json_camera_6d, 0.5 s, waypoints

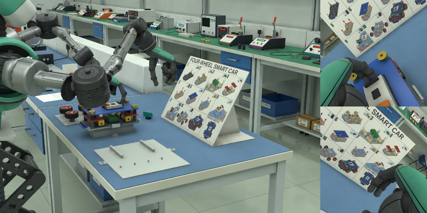R 8 -89 1595, 2 96 27, 89 -14 43, 32, tips 15 23 124, 24 70 125, 6 70 126, -10 40 66, -22 39 59. L -189 -12 1791, 2 97 24, -90 12 -43, 59, tips 15 -10 125, 24 -84 126, 6 -84 125, -10 -43 56, -22 -42 51. Base. Camera 583, -1 -96 -27
{"right": {"position": [0.008, -0.089, 1.595], "rotation": [-0.447, -0.230, 0.865, 0.894, -0.135, 0.426], "gripper": 0.032, "thumb": [0.015, 0.023, 0.124], "index": [0.024, 0.070, 0.125], "middle": [0.006, 0.070, 0.126], "ring": [-0.010, 0.040, 0.066], "little": [-0.022, 0.039, 0.059]}, "left": {"position": [-0.189, -0.012, 1.791], "rotation": [0.441, 0.208, -0.873, -0.897, 0.119, -0.425], "gripper": 0.059, "thumb": [0.015, -0.010, 0.125], "index": [0.024, -0.084, 0.126], "middle": [0.006, -0.084, 0.125], "ring": [-0.010, -0.043, 0.056], "little": [-0.022, -0.042, 0.051]}, "base": [0.000, 0.000, 0.000]}

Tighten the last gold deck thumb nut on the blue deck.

{"right": {"position": [0.008, -0.089, 1.595], "rotation": [-0.447, -0.230, 0.865, 0.895, -0.135, 0.426], "gripper": 0.032, "thumb": [0.015, 0.024, 0.124], "index": [0.024, 0.070, 0.125], "middle": [0.006, 0.070, 0.126], "ring": [-0.010, 0.040, 0.065], "little": [-0.021, 0.039, 0.059]}, "left": {"position": [-0.190, -0.021, 1.788], "rotation": [0.434, 0.209, -0.876, -0.901, 0.117, -0.418], "gripper": 0.066, "thumb": [0.015, -0.006, 0.124], "index": [0.024, -0.088, 0.126], "middle": [0.007, -0.086, 0.125], "ring": [-0.011, -0.042, 0.056], "little": [-0.021, -0.041, 0.051]}, "base": [0.000, 0.000, 0.000]}
